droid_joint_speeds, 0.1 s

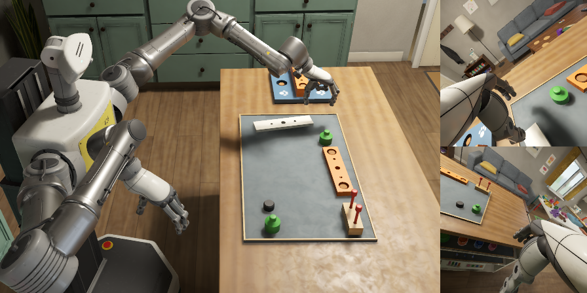R joints 94 82 -52 144 -90 99 -85, 379 -218 196, 0 0 -100, 98 -21 0, 104, tips 9 -10 133, 25 112 135, 7 113 135, -11 113 131. L joints 98 80 -110 93 75 -44 57, 739 496 109, 1 1 -100, -97 -25 -1, 73, tips 11 -7 134, 26 -95 136, 7 -96 136, -11 -43 71. Torso joints 558. Base. Camera 699 -944 1052, -17 75 -63, 98 21 -2

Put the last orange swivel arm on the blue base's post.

[0.00, 0.00, 0.00, 0.00, 0.00, 0.00, 0.00, 0.00, 0.000, 0.000, 0.000, 0.000, 0.000, 0.000, 0.000, 0.000, 0.000, 0.000, 0.000, 0.000, 0.08, -0.37, -0.06, 0.04, -0.19, -0.11, 0.51, 0.30, 0.000, 0.000, 0.000, 0.000, 0.000, 0.000, 0.000, 0.000, 0.000, 0.000, 0.000, 0.000, 0.000, 0.000, 0.000, 0.00]
